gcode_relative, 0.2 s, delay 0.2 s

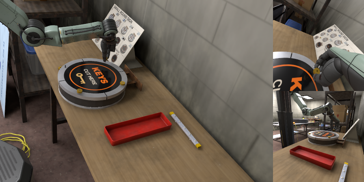R 727 -138 139, 0 -1 -100, 67 74 -1, 18, tips 19 36 148, 31 73 150, 8 72 149, -13 52 67. Base. Camera -54 -1223 908, 57 57 -59, 78 -61 16

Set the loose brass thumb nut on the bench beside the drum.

G91 G1 X-31.4 Y-35.1 Z-0.5 A0.1 B0.1 C-3.8 S2.5
